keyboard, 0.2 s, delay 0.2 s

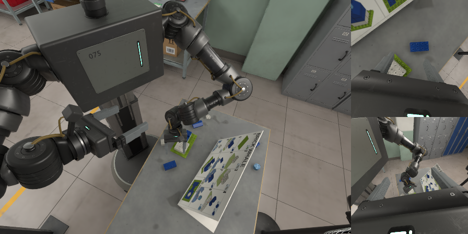R -116 386 265, 63 31 71, 77 -22 -60, 110. L 21 841 375, 3 89 -45, -100 -1 -7, 78. Base. Camera 1715, 2 82 57, 100 -3 0

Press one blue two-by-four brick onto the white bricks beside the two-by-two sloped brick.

L> a12 f14 s21 q7
